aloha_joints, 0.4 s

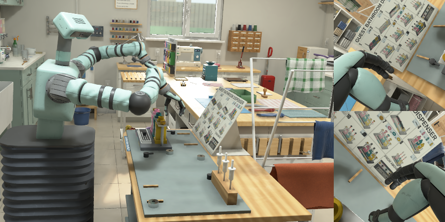R joints 81 38 -55 101 86 -115 108, 548 -54 188, 0 -2 -100, 100 0 0, 52, tips 13 7 105, 20 72 106, 6 72 106. L joints 73 93 -48 111 114 -76 42, 497 314 275, 0 0 -100, -94 34 0, 52, tips 12 -7 104, 20 -71 105, 5 -72 105. Torso joints 249. Base. Camera 209 -1785 631, 17 96 -24, 99 -16 5
[1.276, 1.625, -0.843, 1.938, 1.993, -1.320, 0.733, 0.64, 0.012, -0.007, 0.104, 0.020, -0.071, 0.105, 0.005, -0.072, 0.105, 1.409, 0.671, -0.963, 1.762, 1.500, -2.007, 1.882, 0.65, 0.013, 0.007, 0.105, 0.020, 0.072, 0.106, 0.006, 0.072, 0.106, 0.249, 0.000, 0.000, 0.000]

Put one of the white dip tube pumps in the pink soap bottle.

[1.272, 1.623, -0.845, 1.938, 1.988, -1.316, 0.731, 0.65, 0.013, -0.007, 0.104, 0.020, -0.072, 0.105, 0.005, -0.072, 0.105, 1.271, 0.878, -0.842, 1.779, 1.467, -1.857, 1.606, 0.65, 0.013, 0.007, 0.105, 0.020, 0.072, 0.106, 0.006, 0.072, 0.106, 0.250, 0.000, 0.000, 0.000]
